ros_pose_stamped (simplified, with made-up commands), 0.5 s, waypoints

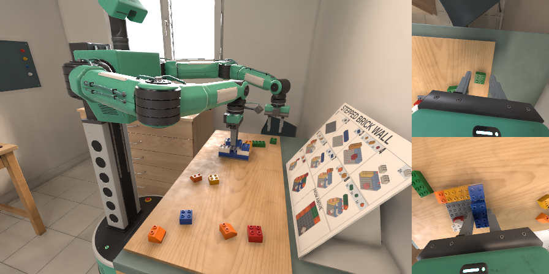R 578 -45 87, 0 0 -100, -4 -100 0, 31. L 742 191 73, 0 -1 -100, 99 -12 0, 44. Base. Camera 690 -795 406, -28 89 -37, 96 30 -1
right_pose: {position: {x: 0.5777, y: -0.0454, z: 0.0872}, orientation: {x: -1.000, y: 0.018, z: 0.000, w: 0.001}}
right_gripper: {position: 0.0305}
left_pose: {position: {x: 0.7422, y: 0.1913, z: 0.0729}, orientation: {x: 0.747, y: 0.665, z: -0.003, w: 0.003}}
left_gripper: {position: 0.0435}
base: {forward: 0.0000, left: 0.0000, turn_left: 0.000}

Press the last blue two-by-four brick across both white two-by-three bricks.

right_pose: {position: {x: 0.5797, y: -0.0459, z: 0.0761}, orientation: {x: -1.000, y: 0.018, z: -0.001, w: 0.002}}
right_gripper: {position: 0.0208}
left_pose: {position: {x: 0.7421, y: 0.1914, z: 0.0729}, orientation: {x: 0.747, y: 0.665, z: -0.003, w: 0.002}}
base: {forward: -0.0001, left: -0.0001, turn_left: 0.000}
